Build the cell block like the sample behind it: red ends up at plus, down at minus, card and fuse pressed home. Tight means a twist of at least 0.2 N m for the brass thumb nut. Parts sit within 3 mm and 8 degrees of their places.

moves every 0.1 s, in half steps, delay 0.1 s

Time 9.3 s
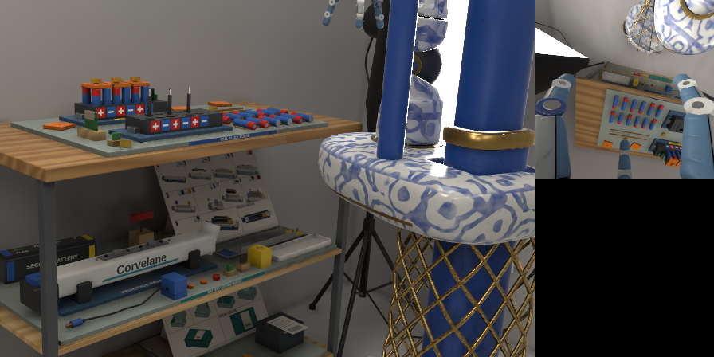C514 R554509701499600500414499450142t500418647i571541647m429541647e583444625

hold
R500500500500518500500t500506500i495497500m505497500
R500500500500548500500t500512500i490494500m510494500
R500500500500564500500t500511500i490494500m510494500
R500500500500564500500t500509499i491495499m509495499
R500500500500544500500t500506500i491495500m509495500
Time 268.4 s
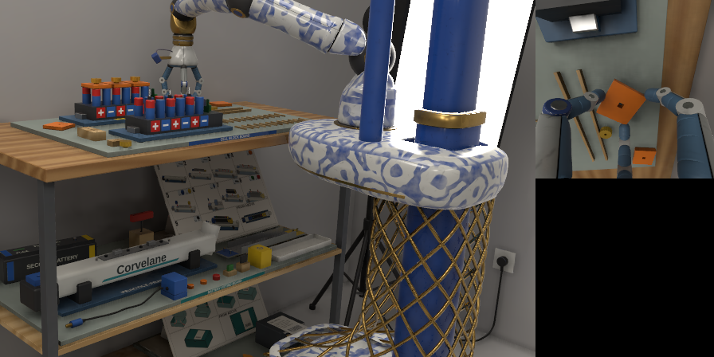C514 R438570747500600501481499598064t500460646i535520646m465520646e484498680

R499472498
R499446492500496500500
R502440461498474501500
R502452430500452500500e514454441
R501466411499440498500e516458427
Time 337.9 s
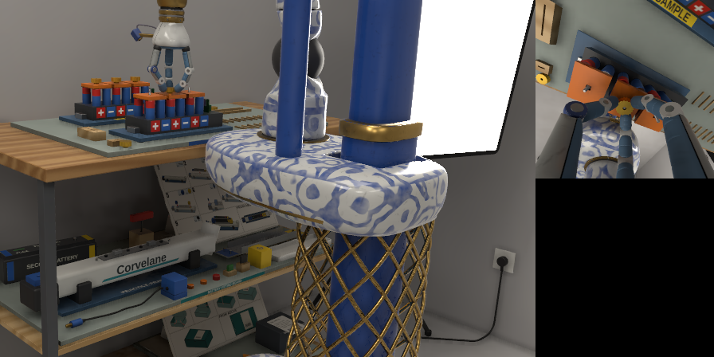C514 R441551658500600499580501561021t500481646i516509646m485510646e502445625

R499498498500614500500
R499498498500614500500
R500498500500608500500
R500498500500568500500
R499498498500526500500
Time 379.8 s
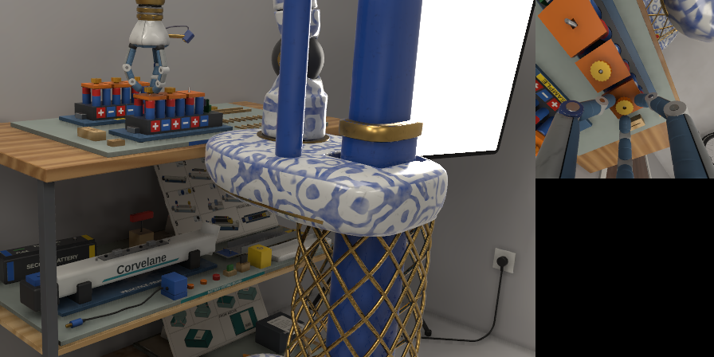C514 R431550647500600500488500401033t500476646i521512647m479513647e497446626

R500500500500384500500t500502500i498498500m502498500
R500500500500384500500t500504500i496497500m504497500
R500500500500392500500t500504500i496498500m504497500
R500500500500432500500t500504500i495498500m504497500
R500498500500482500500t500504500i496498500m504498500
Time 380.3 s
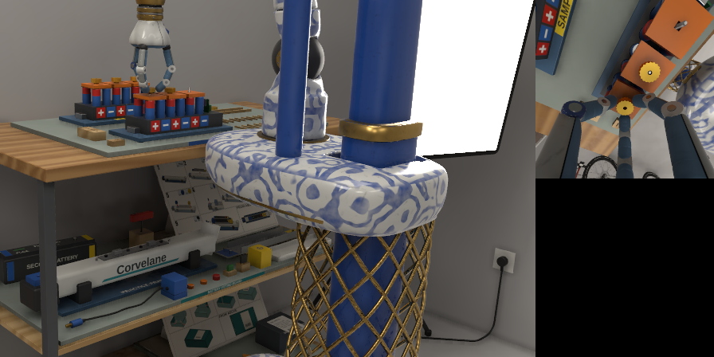C514 R431550647500600500580500440026t500479646i518510647m482510647e498446626

R500498500500542500500t500501500i497498499m503499499
R500500500500590500500t500504498i493495496m508496496
R500500500501612502500t500508496i487494493m512493493
R500500500501614502500t500509496m512492493
R500498500500614500500t500508496m511492494
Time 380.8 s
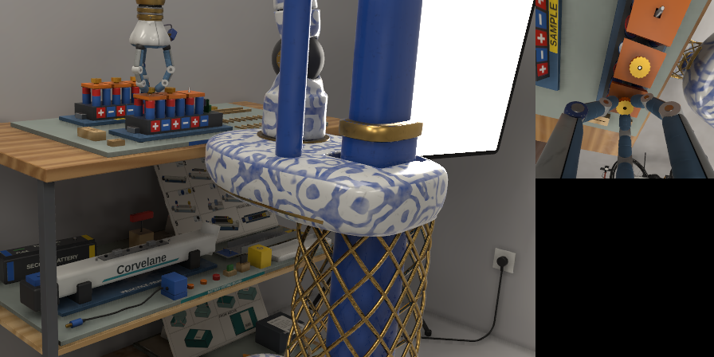C514 R431550647500600500556500417022t500481646i517508647m484510647e498446626

R500498500500614500500i487495494
R500498500500614500500
R500498500500614500500
R500498500500614500500
R500498500501614502500
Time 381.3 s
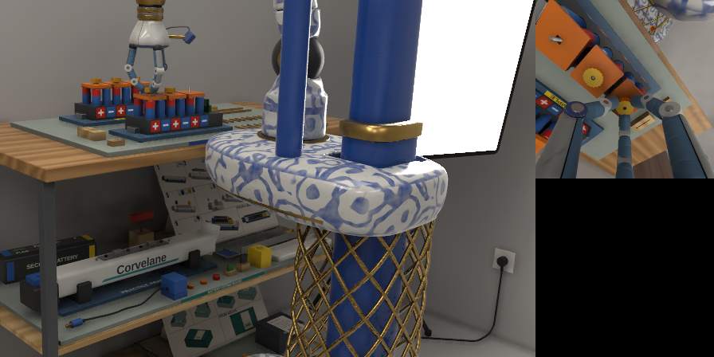C514 R431550647500600500447500415021t500482646i517508646m484509646e497446625

R500498500501614502500
R500498500500614500500
R500498500500614500500
R500498500500614500500i487496494m511493494
R500498500501616502500
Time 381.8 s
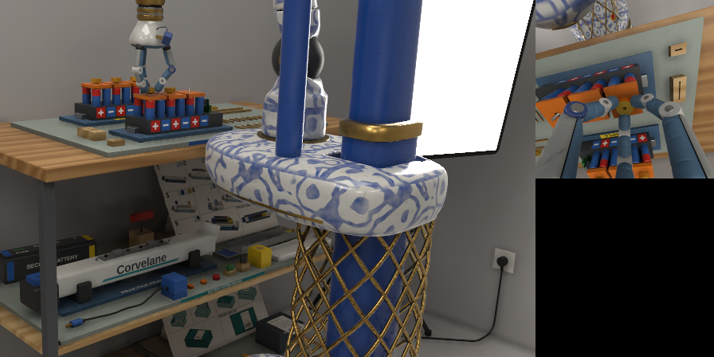C514 R431550647500600500400500504021t500481646i516508646m484509646e497446625

R500498500501614502500
R500498500501614502500
R500498500500614500500
R500498500500616500500
R500498500501616502500
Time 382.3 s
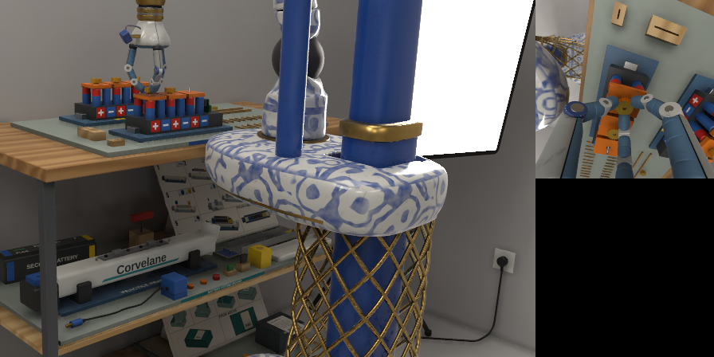C514 R431550647500600500454500589021t500482646i516509646m484509646e497446624

R500498500501614502500
R500498500500614500500
R500498500500614500500
R500498500501614502500
R500498500501614502500
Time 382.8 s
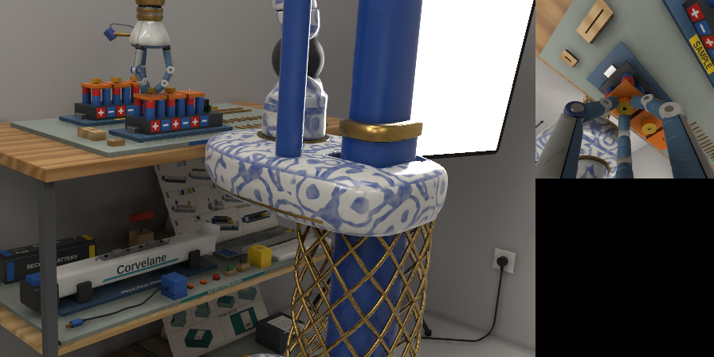C514 R431551647500600500554500584021t500482646i516509646m483509646e497446624

R500498500500614500500
R500498500500614500500
R500498500500606500500
R500498500500568500500
R500498500500526500500
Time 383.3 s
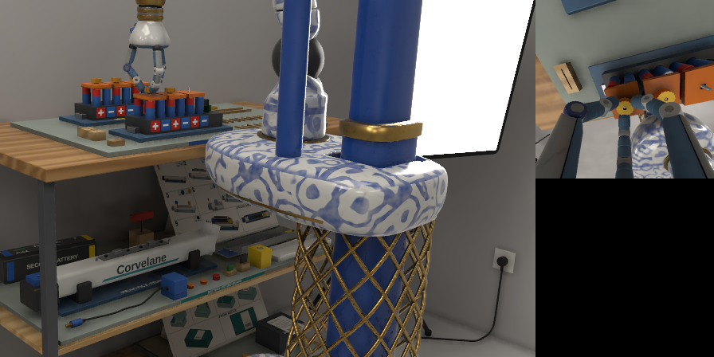C514 R431551647500600500600500496021t500482646i516509646m484509646e496446623

Rt500506498i490496495m509493495
hold
R500498500500492500500t500504498i493498497m506496497
R500498500500452500500t500501499i498499499m502499499
R500498500500410500500t500500499i501500500m500501500
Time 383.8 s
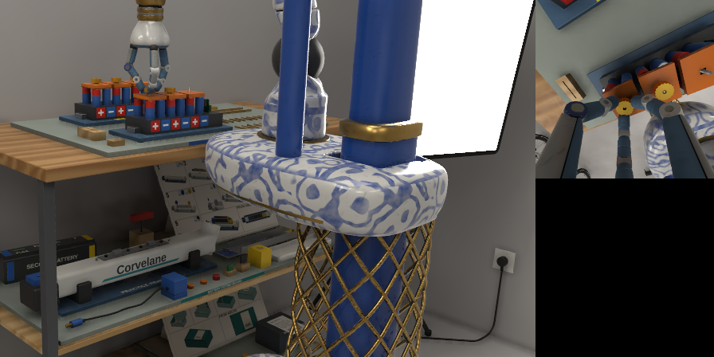C514 R431551647500600500599500487021t500481646i516509646m483508646e496446623

R502498499500390500500t500499500i501500500m500501500
R502498499500386500500t500498500i502500500m499502500
R500500500500386500500t500498500i502501500m499502500
R500500500500386500500t500497500i503501500m498502500
R500500500500386500500t500498500m497502500
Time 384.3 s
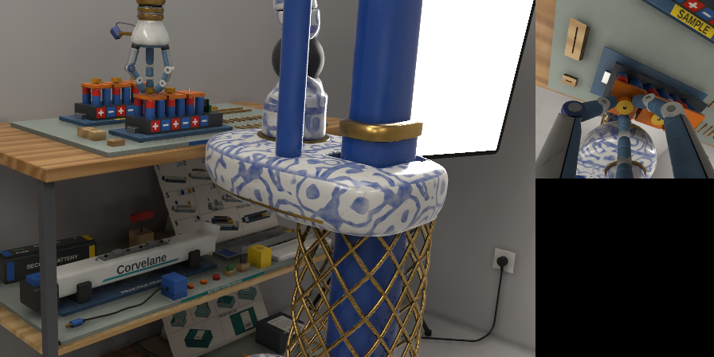C514 R431550647500600500569500573026t500479646i518511647m481510647e497446624

R500500500500386500500i502501500
R500500500499386498500t500499501m499501500
R500500500499386498500
R500500500500386500500
R500500500500386500500t500499500
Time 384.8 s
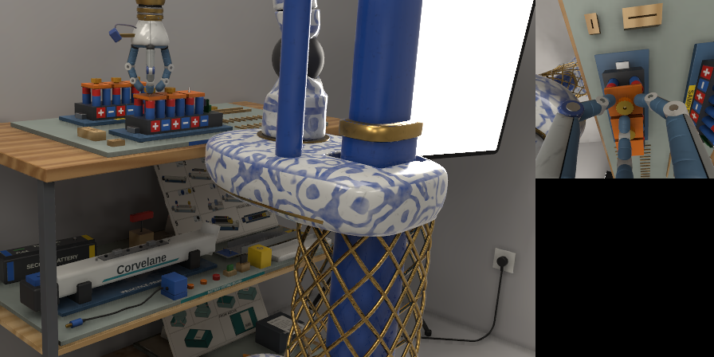C514 R431550647500600500471500596032t500476647i521512647m479512647e497446625

R501498502500386500500
R501500502499386498500
R500500500499386498500
R500500500500386500500
R500498500500386500500
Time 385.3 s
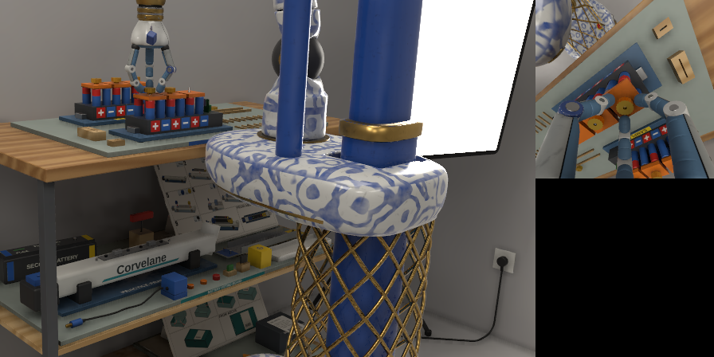C514 R431550647500600500405500533033t500475647i521512647m479512647e497446625

R502498499500386500500
R500500500499384498500
R500500500499386498500
R500500500500386500500
R500500500500386500500
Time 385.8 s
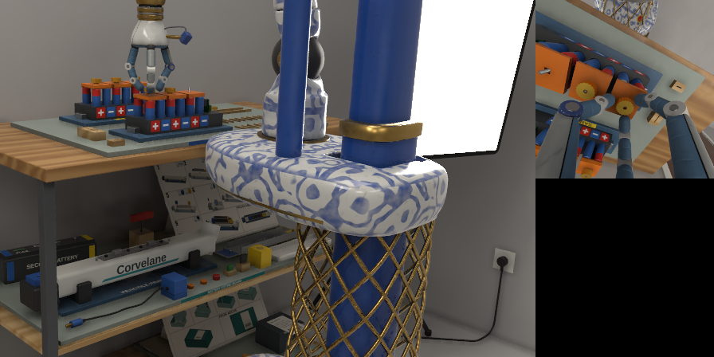C514 R431550647500600500433500426033t500475647i521512647m479512647e497446626

R500500500500386500500
R500500500500386500500
R500500500500386500500
R500498500500386500500t500503500i497498500m503499500
R500498500500386500500t500505500i495497500m505498500
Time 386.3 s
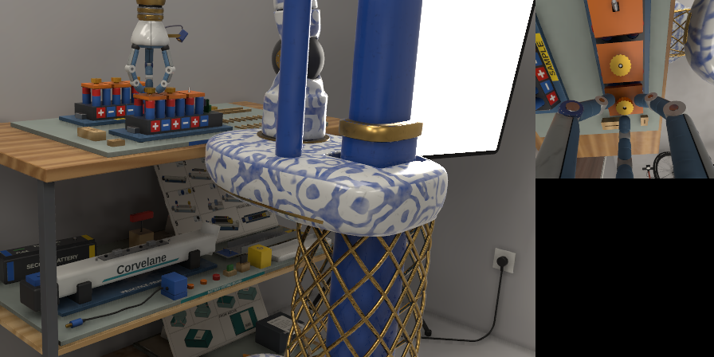C514 R431550647500600500531500405033t500475647i521512647m479512647e498446627

R500500500500394500500t500505500m505497500
R500500500500432500500t500505500i495497500m505497500
R501500502500482500500t500501500i497498499m502498499
R500500500500542500500t500504498i493495496m507497496
R500500500500590500500t500507496i489493494m511494494
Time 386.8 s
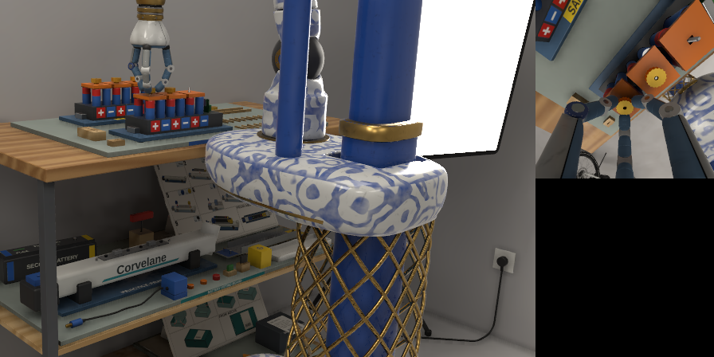C514 R431550647500600500585500448023t500480647i517510647m483510647e498446627

R500500500500610500500t500508496i488494494m511494494
R500498500502614499500t500508496i487495493m511493494
R500498500502616499500
R500498500501614502500
R500498500501614502500
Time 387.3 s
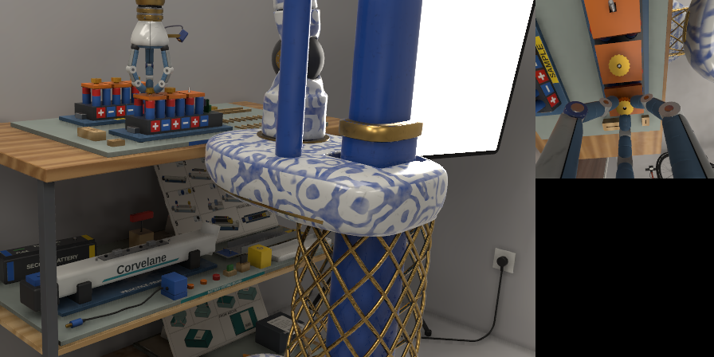C514 R431551647500600500518500402021t500481646i516508646m484510646e497446627

R500498500500614500500
R500498500500614500500
R500498500501614502500
R500498500501614502500
R500498500500616500500
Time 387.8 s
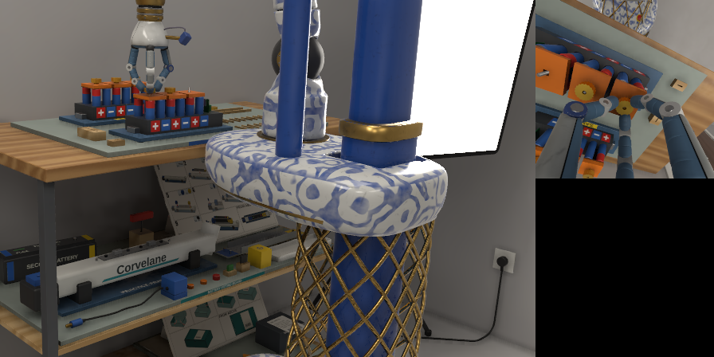C514 R431551647500600500417500444021t500481646i516508646m484509646e498446626

R500498500498614501500
R500498500500614500500
R500498500501614502500
R500498500501614502500
R502498499501616502500i487496494m511493494
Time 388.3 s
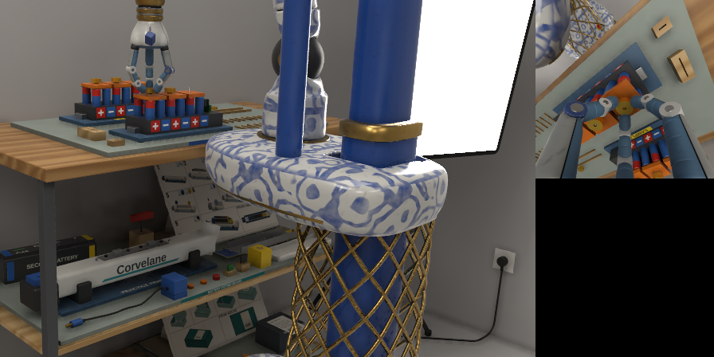C514 R431551647500600500406500534021t500481646i516508646m484509646e497446625

R500498500500616500500
R500498500500614500500
R500498500500614500500
R500498500501614502500
R500498500501614502500
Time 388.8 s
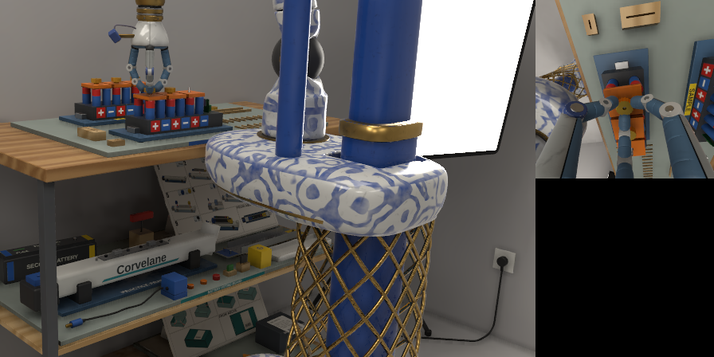C514 R431551647500600500494500600021t500481646i516509646m484509646e497446625

R502498499501614502500
R500498500500614500500
R500498500500614500500
R500498500501614502500
R500498500501616502500
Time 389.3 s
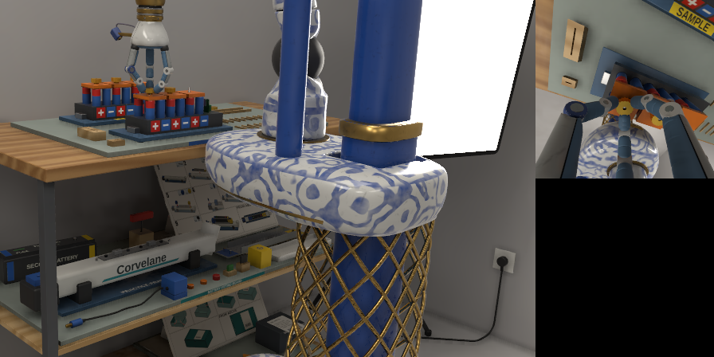C514 R431551647500600500584500555021t500481646i516509646m484509646e497446624

R500498500500608500500
R500498500500568500500
hold
hold
hold
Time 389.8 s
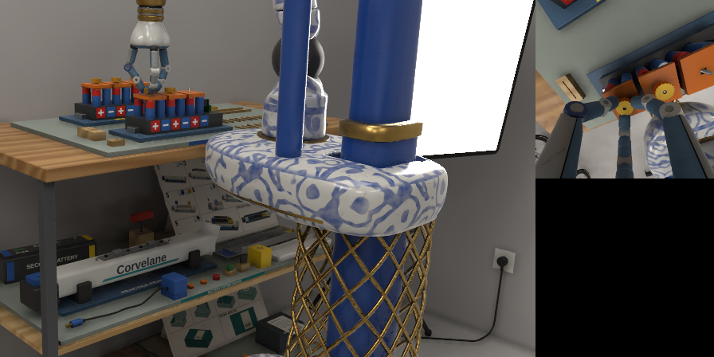C514 R431551647500600500599500485021t500482646i516509646m484509646e497446624

R500498500500454500500t500504498i494498497m506497497
R500496500500406500500t500499500i500499500m501500500
R500496500500386500500i501500500m500501500
R500498500500386500500t500499500i502500500m499501500
R500500500500386500500t500498500i502500500m499501500
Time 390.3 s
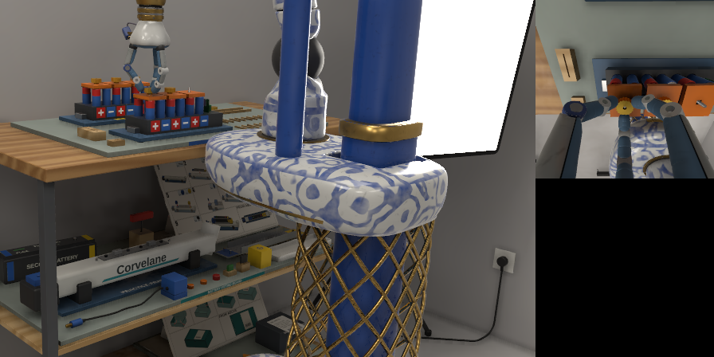C514 R431550647499600500592501538024t500480646i516511646m482509647e497446624

R500500500499386498500t500497500i502501500m498501500
R502500499499386498500t500498500
R500500500500386500500i502501500m498501500
R500500500500386500500t500499500i502501500m499501500
R500500500500386500500m499501500
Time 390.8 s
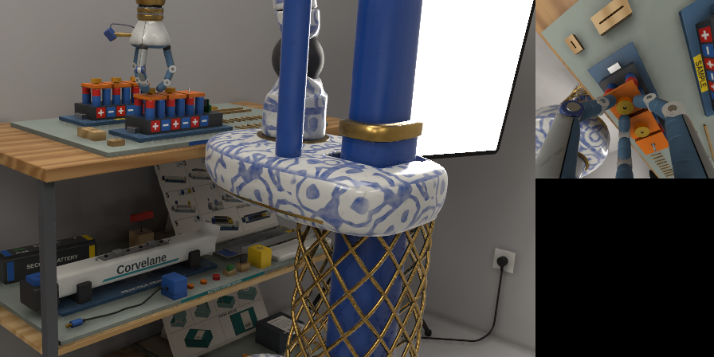C514 R431550647500600500512500599029t500477646i519511646m480511647e497446625

R500500500500386500500t500499501m499501500
R500500500500386500500i501500500
R500500500499386498500
R500500500499386498500t500499500
R500498500500386500500
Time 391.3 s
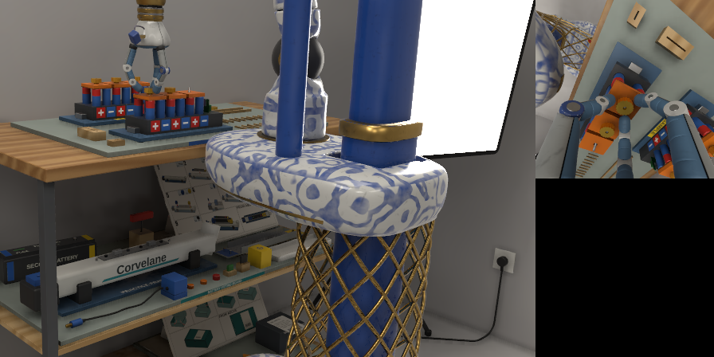C514 R431551647500600500420500560032t500476647i521512646m479512647e497446625

R500498500500386500500
R500500500500386500500
R500500500499386498500
R502500499499386498500
R500500500500386500500e498500494
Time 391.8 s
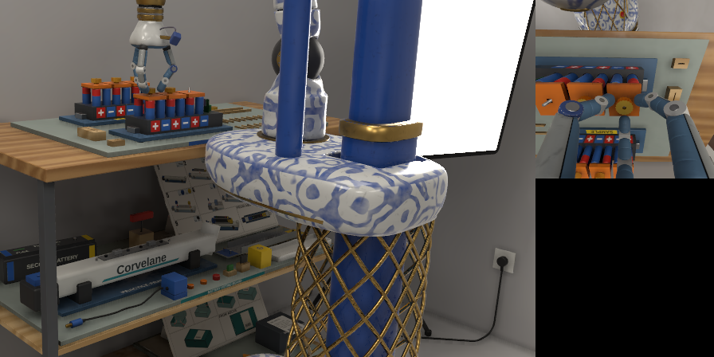C514 R431550647500600500408500460033t500475647i521512646m479512647e498446626

R500500500500386500500
R500498500500386500500
R501500502500386500500
R500500500500386500500
R500500500502386499500
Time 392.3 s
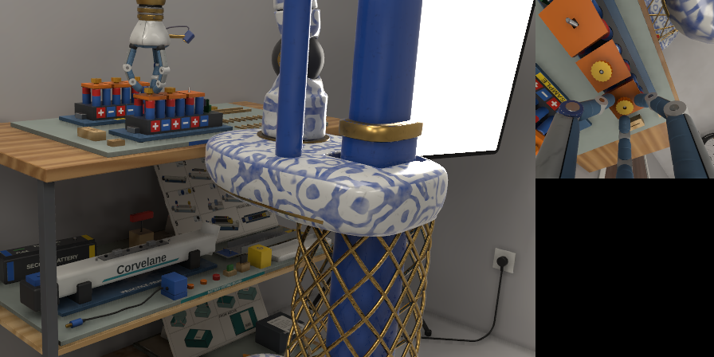C514 R431550647500600500489500401033t500475647i521512646m479512647e498446626

R500498500500386500500t500503500i498499500m503499500
R500500500500386500500t500505500i496498500m505498500
R500500500500392500500t500505500i496498500
R500500500500432500500t500505500i496498500m504497500
R500498500500482500500t500504500i496498500m504497500
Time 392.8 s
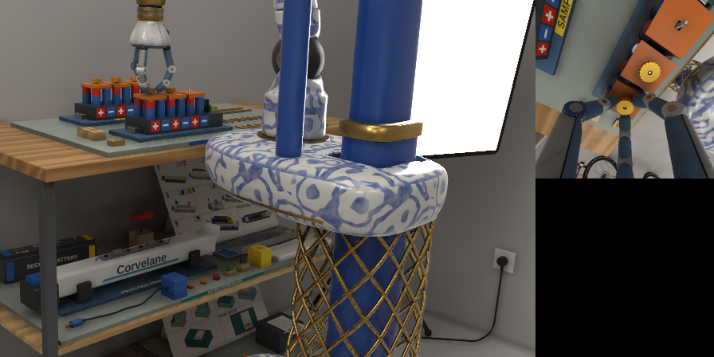C514 R431551647500600500580500440025t500480647i518510647m482511647e498446626

R500500500500544500500t500503498i496497498m505497498
R500500500500590500500t500507496i491494495m509495495
R500500500500610500500t500510495i488493493m512493493
R500500500500614500500t500509496i488494494
R503498501500614500500i488495494
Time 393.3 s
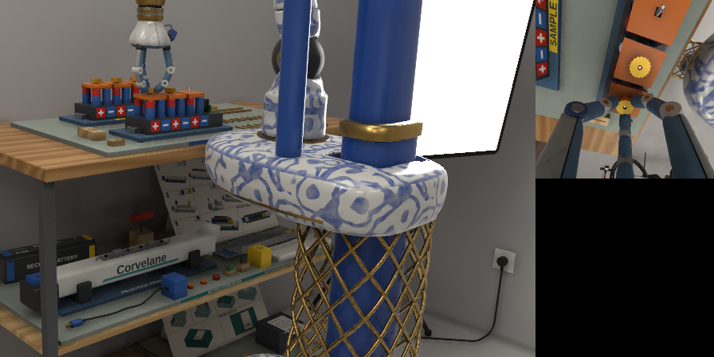C514 R431551647500600500548500412021t500481646i517508646m485510646e498446626

R502498499500614500500
R502498499500614500500
R500498500500614500500
R500498500500614500500
R502498499501616502500
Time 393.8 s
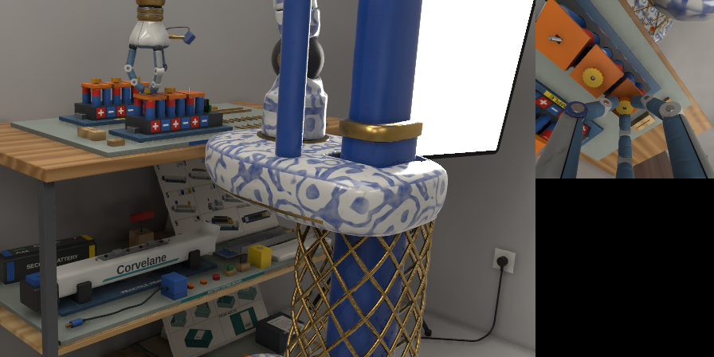C514 R431551647500600500447500415021t500482646i516509646m485509646e497446626

R502498499501614502500
R500498500500614500500
R500498500500614500500
R500498500500616500500
R500498500500614500500
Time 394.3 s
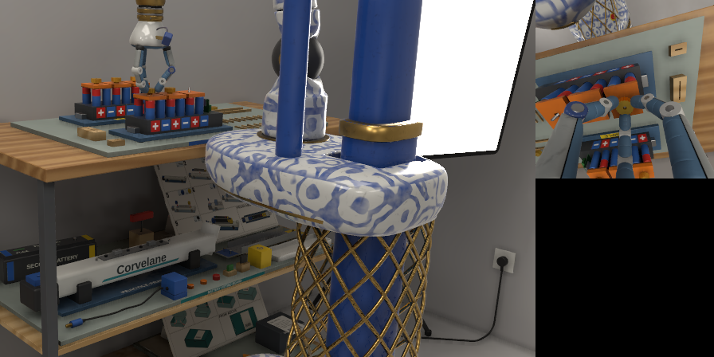C514 R431551647500600500400500493021t500482646i516509646m485510646e497446625

R500498500500614500500i488496494m511492493
R500498500501614502500
R500498500501616502500
R500498500501614502500
R500498500500614500500
